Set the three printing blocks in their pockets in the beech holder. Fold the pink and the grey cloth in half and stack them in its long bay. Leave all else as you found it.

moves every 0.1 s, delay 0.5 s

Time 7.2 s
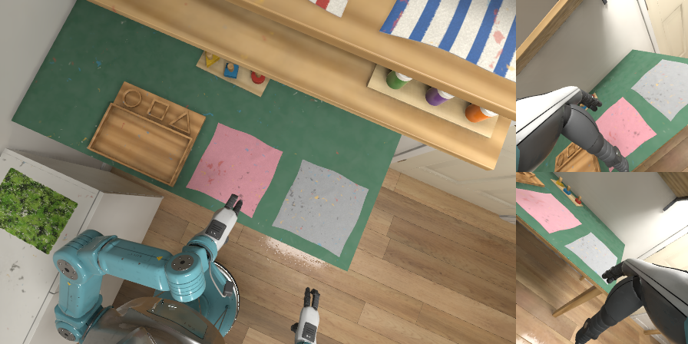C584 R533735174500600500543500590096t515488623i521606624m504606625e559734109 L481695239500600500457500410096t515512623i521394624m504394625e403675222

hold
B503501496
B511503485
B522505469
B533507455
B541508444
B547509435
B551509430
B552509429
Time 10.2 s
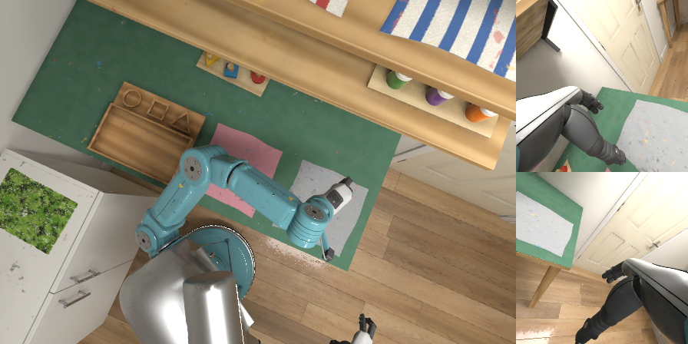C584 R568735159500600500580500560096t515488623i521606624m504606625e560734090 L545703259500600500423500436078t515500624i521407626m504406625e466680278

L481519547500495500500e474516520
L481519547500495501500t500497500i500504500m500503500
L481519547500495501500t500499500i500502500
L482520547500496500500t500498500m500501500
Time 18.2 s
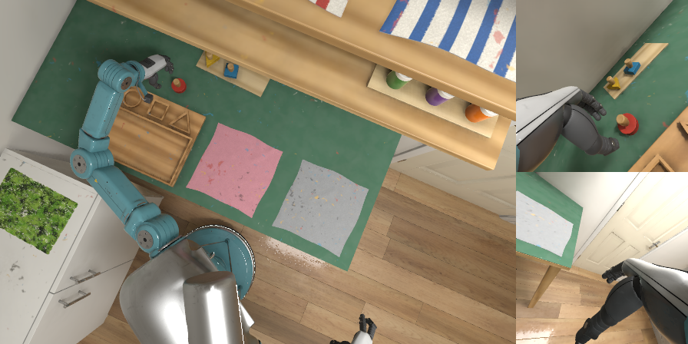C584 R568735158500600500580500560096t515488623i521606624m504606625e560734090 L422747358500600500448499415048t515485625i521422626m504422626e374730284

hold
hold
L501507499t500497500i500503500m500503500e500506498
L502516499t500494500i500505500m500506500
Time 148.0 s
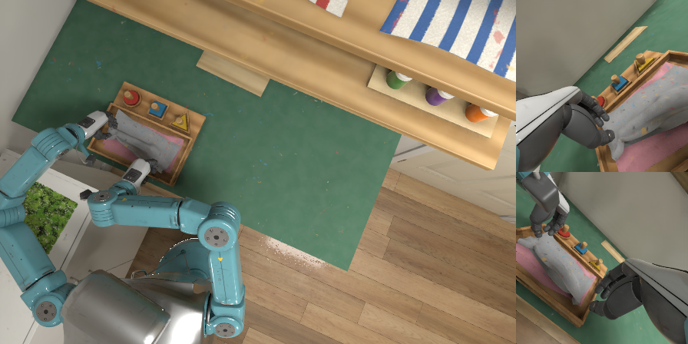C584 R415733274500600500541500591016t515531625i521562625m504562625e478685238 L382749315499600500460499409017t515470624i521438625m504437625e320719245

L499510500t499507503i501494502m500497502
L500505500m500495502
L500502500
hold
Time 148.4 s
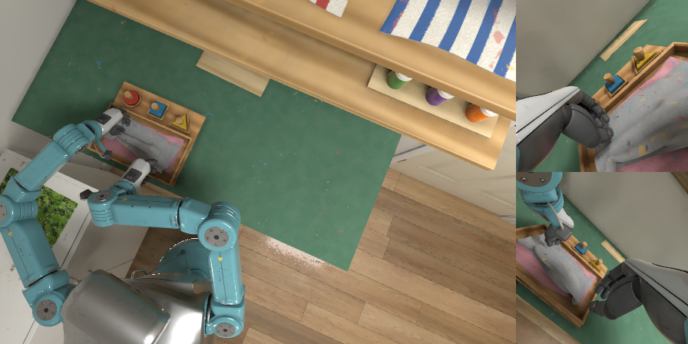C584 R415733274500600500541500591016t515531625i521562625m504562625e478685238 L385759318500600500460500408002t516461622i521444624m504442624e322723247

hold
hold
L499500499t500502500i500499500m500498500
L499500498t500508500i500493500m500493500
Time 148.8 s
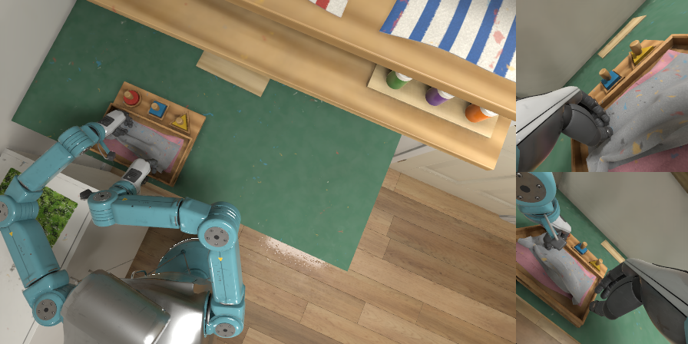C584 R415733274500600500541500591016t515531625i521562625m504562625e478685238 L385762318500600500460500409012t515466624i521439625m504439625e322724247

L499500497t500513500i500488500m500488500
L499500496t500516500i500484500m500486500
L498500496t500517500i500483500m500485500
L498500497t500518500i500482500m500483500
L499500497t500518500i500482500m500481500
L499500497t500515500i500486500m500484500
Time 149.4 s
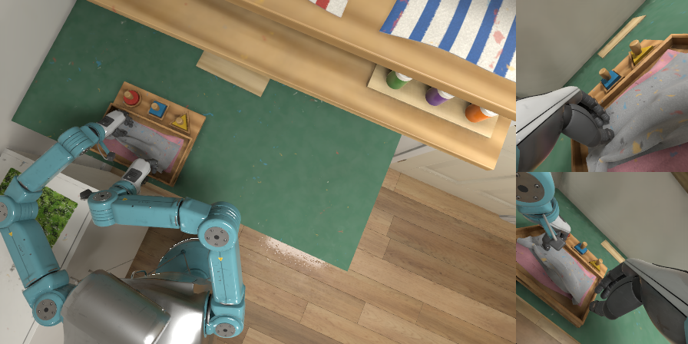C584 R415733274500600500541500591016t515531625i521562625m504562625e478685238 L385762318500600500460500409022t515472625i522435626m504434625e321724247

L499500497
L498500497
L498500497
L498500497
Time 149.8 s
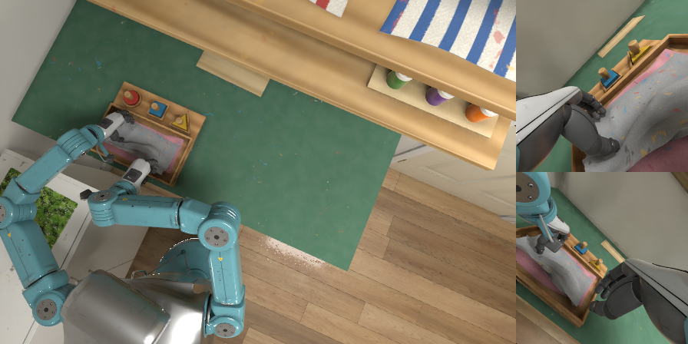C584 R415733274500600500541500591016t515531625i521562625m504562625e478685238 L384762316500600500460500408059t515490625i522415626m504417626e320724246

L499500497
L499500497
L499500497
L499500497
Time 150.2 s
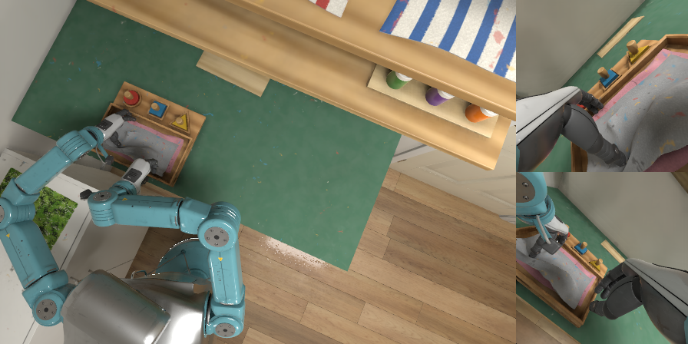C584 R415733274500600500541500591016t515531625i521562625m504562625e478685238 L383762315500600500460500409089t515505625i522401626m504401626e319724245

L499500497
L498500497
L498500497
L498500497
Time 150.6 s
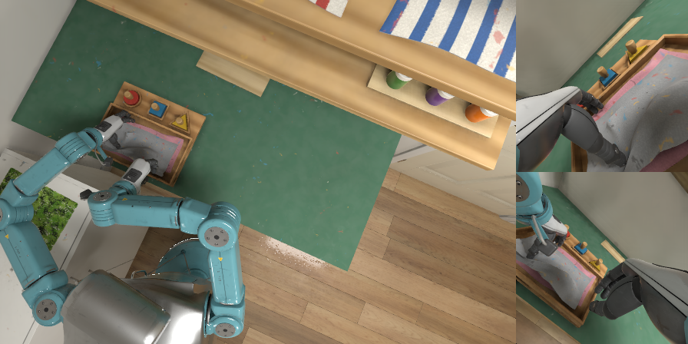C584 R416733274500600500541500591016t515531625i521562625m504562625e478685238 L383762314500600500460500408089t515505625i522401626m504401626e318724244

L499500497
L499500497
L499500497
L498500497
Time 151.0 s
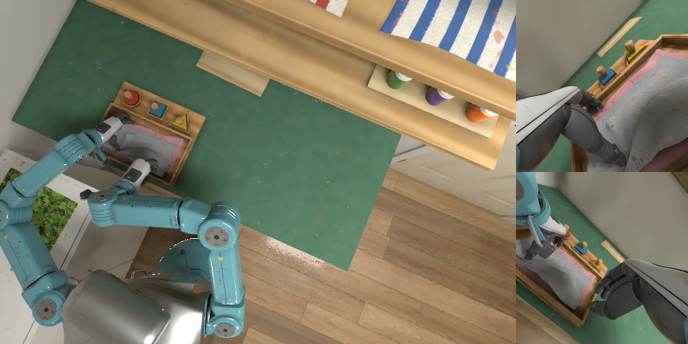C584 R415733274500600500541500591016t515531625i521562625m504562625e478685238 L382762312500600500460500408089t515505625i522401626m504401626e317724244

L498500496
hold
L499497498
L500492499
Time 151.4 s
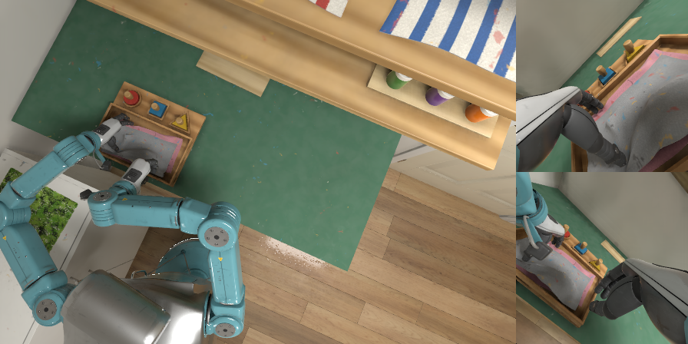C584 R416733274500600500541500591016t515531625i521562625m504562625e478685238 L382762311500600500460500409089t515505625i522401626m504401626e316724243

L500485500
L500480500
L500476500
L500475500
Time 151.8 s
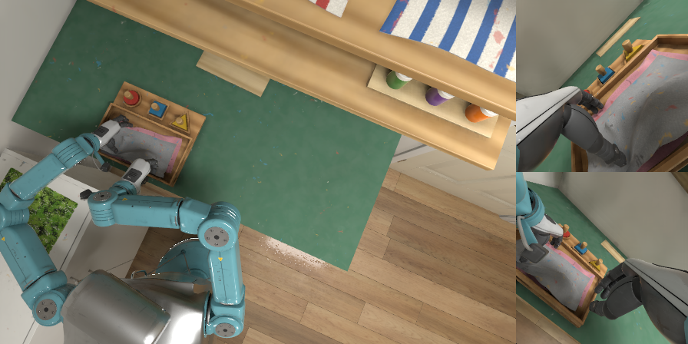C584 R415733274500600500541500591016t515531625i521562625m504562625e478685238 L381762310500600500460500409089t515505625i522401626m504401626e315724242

L500484500
hold
hold
Rt500498500i500502500m500502500 L495486498i500501500m500502500e497491497
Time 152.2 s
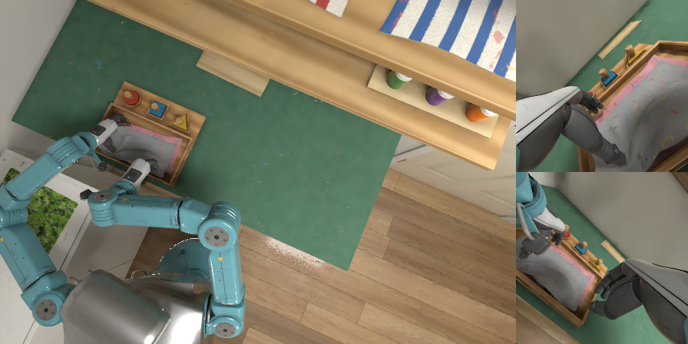C584 R415733274500600500541500591016t515531625i521562625m504562625e478685238 L381755310500600500460500408089t515505625i522401626m504401626e315721243

Rt500492500i500508500m500508500 L489473495t500494500i500507500m500508500e494486494
Rt500487500i500513500m500513500 L481471493t500490500i500510500m500511500e490487491
Rt500487500i500513500m500513500 L474478493t500491499i500510499m500511499
L468483493t500492499i500509499m500512499
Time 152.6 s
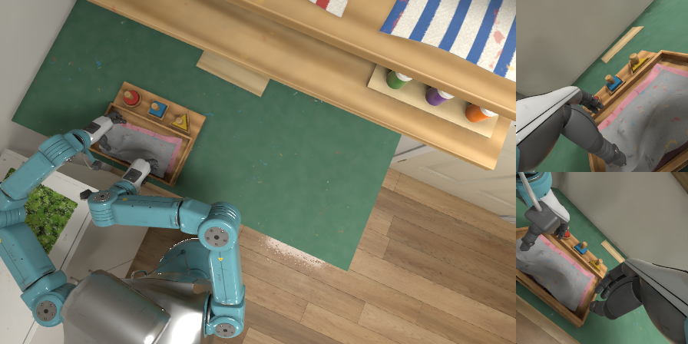C584 R415733274500600500541500591016t515531625i521562625m504562625e478685238 L381749309500600500460500409089t515505625i522401626m504401626e316719243

L463487493t500491500i500511500m500510500
L461488492t500490500i500506500m500505500
L464489493t500497500i500505500m500503500
L478493496t500497500
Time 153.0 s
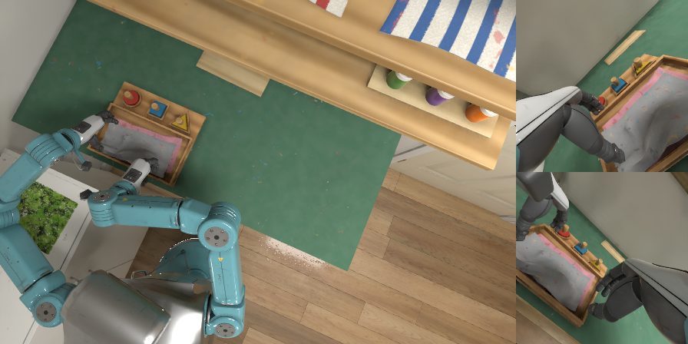C584 R416733274500600500541500591036t515522625i521572626m504572625e478685238 L375740307500600500460500409072t515497625i522410626m504410626e312715239

L492498499t500500499m500501500
Lt501493499i500505500m500502500
Lt500499500i500501500m500500501
L502502500499500501500i500499500
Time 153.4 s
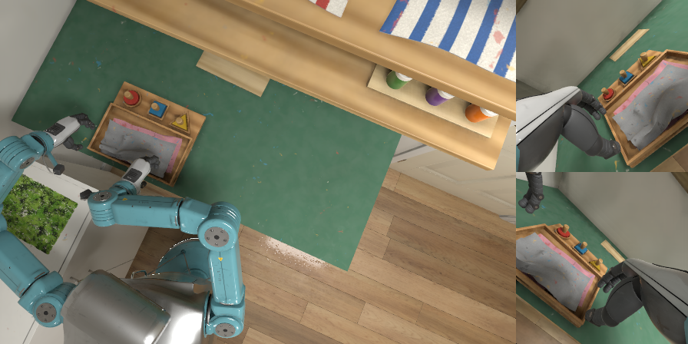C584 R415733274500600500541500591047t515516625i521578625m504578625e478685238 L360734304500600500460500409051t515487625i521421625m504421625e304715232

L508511500494499504500t500501500
L515520501488499508500
L519525502486499510500m500500499
L520526501486499511500e529494523
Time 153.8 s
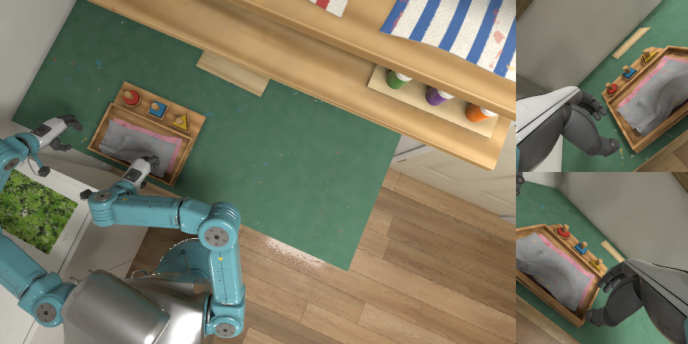C584 R416733274500600500541500591047t515516625i521578625m504578625e478685238 L356733303500600500460500409045t515483624i521425625m504423625e303715231

L519527501486499511500
L519526501486499511500
L515525501488500509500
L511522501492500506500
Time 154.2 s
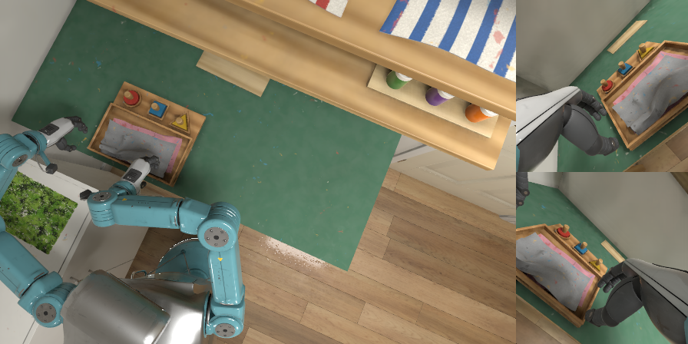C584 R415733274500600500541500591047t515516625i521578625m504578625e478685238 L360739303492599489461486409047t515484624i521423625m504422626e310714238

L505519500
L502517500499500501500
L500513501
L501508502
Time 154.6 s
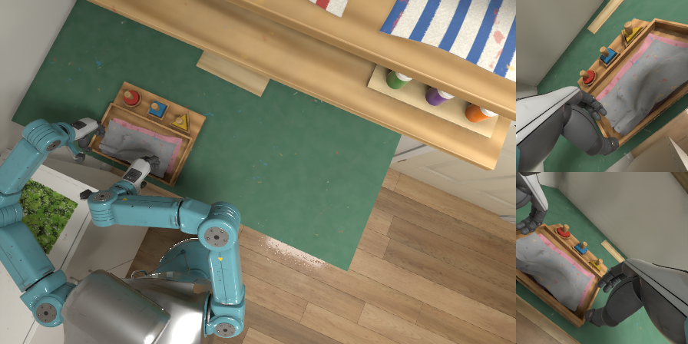C584 R415733274500600500541500591047t515516625i521578625m504578625e478685238 L367750303477592468466462414046t515484624i521423625m504422625e323714247

L502505504
L502502506
L503501508
L503500508
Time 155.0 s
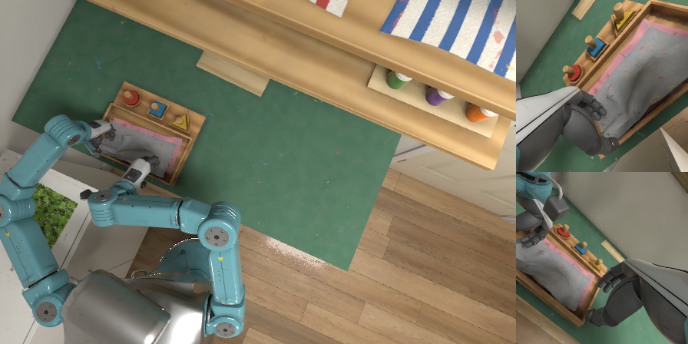C584 R415733274500600500541500591047t515516625i521578625m504578625e478685238 L369757303474589463468456416046t515484624i521423625m504422625e326716248

L502500505
hold
hold
hold
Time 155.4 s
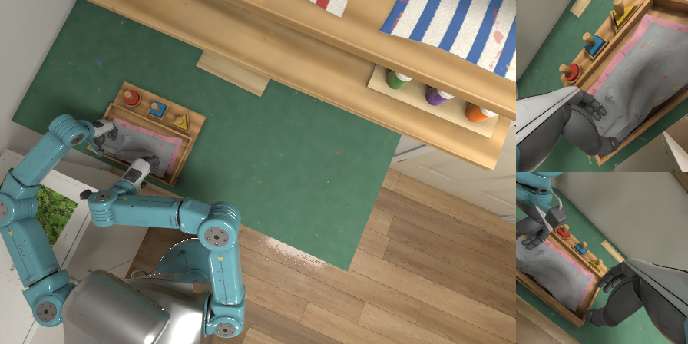C584 R415733274500600500541500591047t515516625i521578625m504578625e478685238 L370759304474589463468456416046t515484624i521423625m504422625e327717249

hold
hold
L499501500
L500501503
L502500506
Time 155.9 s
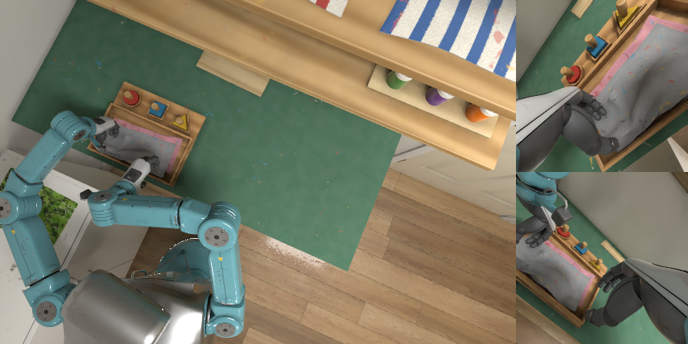C584 R415733274500600500541500591047t515516625i521578625m504578625e478685238 L371759307474589463468456416046t515484624i521423625m504422625e329717250

L504500509
L503500509
L502500506
hold
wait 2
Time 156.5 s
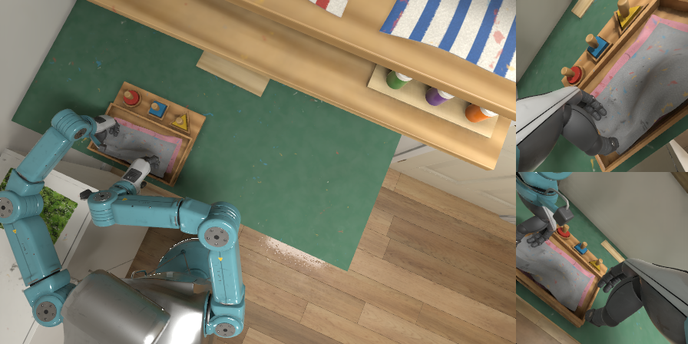C584 R416733274500600500541500591047t515516625i521578625m504578625e478685238 L371759309474589463468456416046t515484624i521423625m504422625e331717251

L500497500
L500494501501500499500
L502496503507500496500
L502500506513501493500e477503490
L502502507516502491500
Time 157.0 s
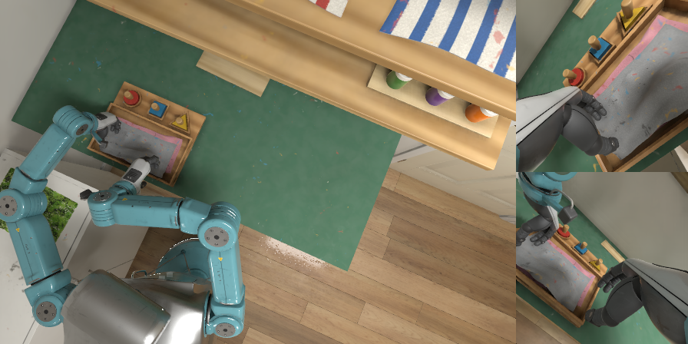C584 R415733274500600500541500591047t515516625i521578625m504578625e478685238 L372759310474589463468456416046t515484624i521423625m504422625e333717252

L503502507517502490500
L503504507517502490500
L502504507516502491500
L501506504510501494500
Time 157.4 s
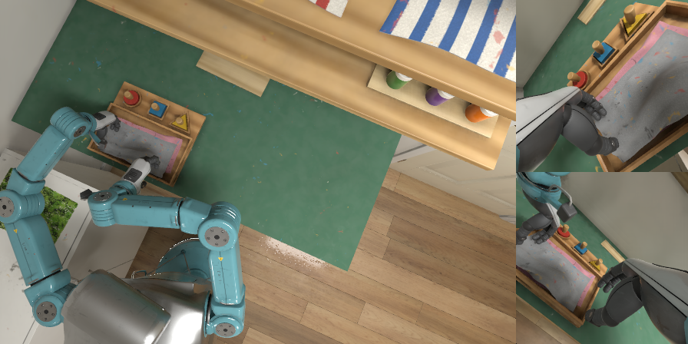C584 R416733274500600500541500591047t515516625i521578625m504578625e478685238 L373758312478594473465466412047t515484624i521423625m504422625e328717250

L501508502
L501508501
L500507501
hold
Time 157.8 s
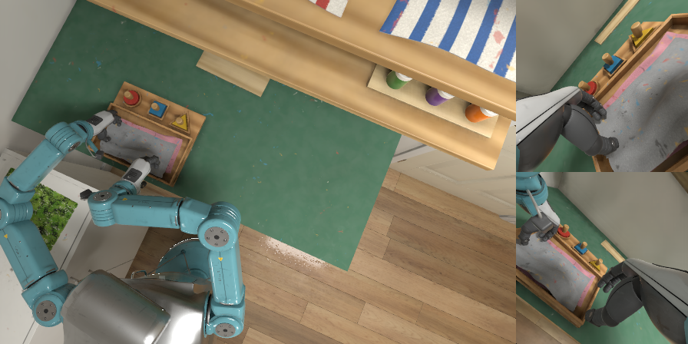C584 R415733274500600500541500591047t515516625i521578625m504578625e478685238 L374760316491600497460494409047t515484624i521423625m504422625e318722244

hold
hold
hold
L500501501501500500500t500495500i500505500m500505500
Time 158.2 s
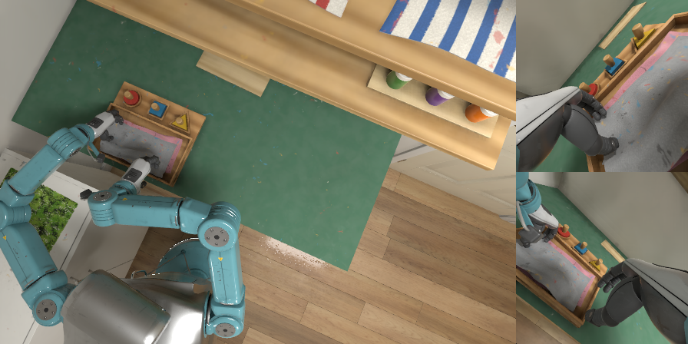C584 R416733274500600500541500591047t515516625i521578625m504578625e478685238 L375763317493600500460498409047t515484624i521423625m504422625e317724244

L501501502t500490500i500510500m500511500
L501501503t500496500i500502500m500501500
L502501503t500489499i499506499m500502500
L501501503t501483496i499511497m500504498
L501501503t501483496m500506499
L502501503t501488497i500509498m500506499
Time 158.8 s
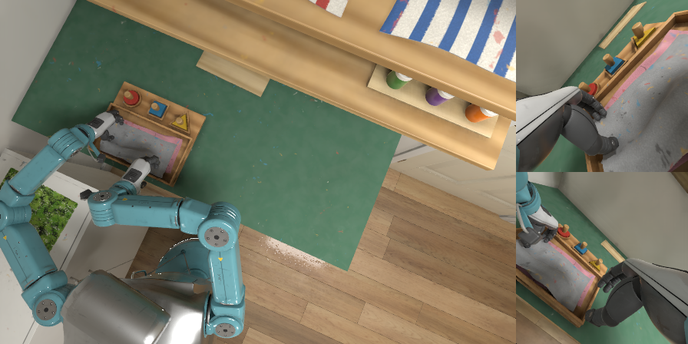C584 R415733274500600500541500591047t515516625i521578625m504578625e478685238 L375763317493600502460499409038t515480624i521427625m504427625e317724244

L502500503t500494499m500505500
Li500503500m500504500
Lt500501501i500501501
L500499501t500503501i500499501
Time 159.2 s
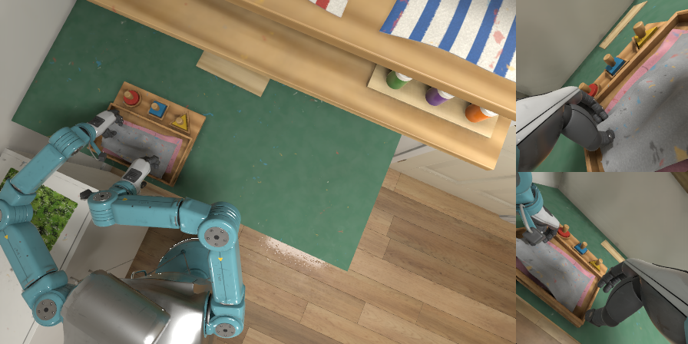C584 R415733274500600500541500591047t515516625i521578625m504578625e478685238 L375763319493600501460498409014t516464621i521438623m504432624e318725244

Lt499505502i500498501m500500501
Lt499505502i500498501
Lt499505502i500498501
hold
hold
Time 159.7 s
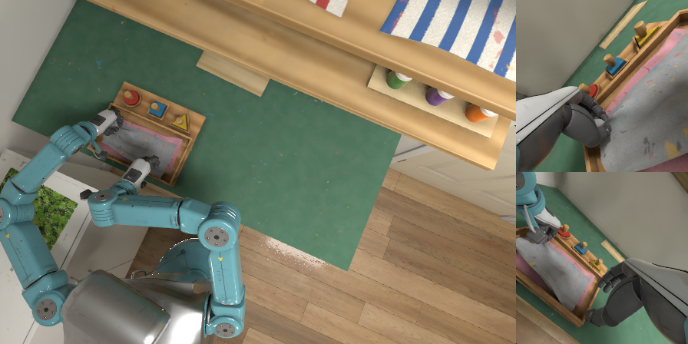C584 R415733274500600500541500591047t515516625i521578625m504578625e478685238 L376763319493600501459498409005t516460621i521442623m504437624e319724245

L500501500t500502501i500499501
hold
L501499501t500507501i500494501m500495501
L501497502t500516501i501484501m500486501
